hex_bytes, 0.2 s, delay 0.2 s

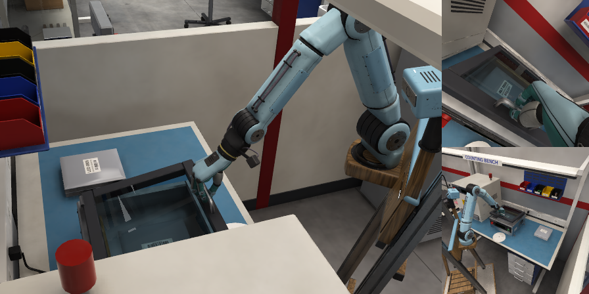R 7 869 979, -1 100 -1, -94 -1 -35, 0, tips 14 44 123, 18 52 126, 4 51 123, -12 48 121, -28 62 109. Camera 2016, 3 58 81, 100 -5 0

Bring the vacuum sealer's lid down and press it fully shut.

7FE805879800800800FFF7DA74D84D7E489483C8008008007FF81280A800800800
